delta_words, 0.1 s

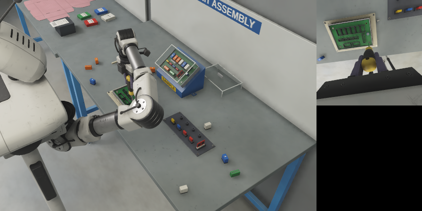R -133 852 1068, 0 100 -1, 62 -1 -78, 31. Base. Camera 1044, -1 68 74, 100 1 0

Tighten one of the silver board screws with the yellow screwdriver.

R down 2 away 1 cw 31 close 10 B500500500
